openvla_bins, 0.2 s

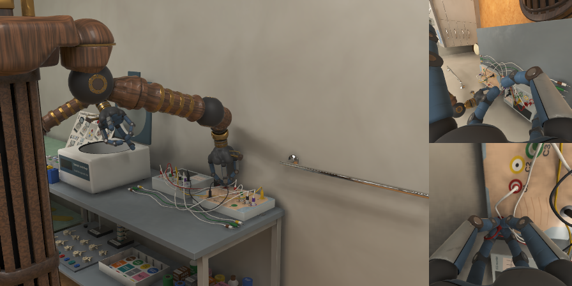R 51 180 2129, 11 94 34, -99 12 1, 5, tips 0 -14 179, 11 0 177, 0 11 177, -14 1 179. L -395 -5 2032, 53 79 -30, -84 54 -4, 12, tips 0 15 163, 147 0 157, 0 -16 163, -143 0 160. Base. Camera 755, -1 -97 -24

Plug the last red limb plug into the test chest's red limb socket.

129 122 127 128 128 128 0 128 107 144 153 128 152 128 154 153 102 128 153 129 128 129 128 128 128 16 128 128 128 128 128 128 128 128 128 128 128 128 128 128 128
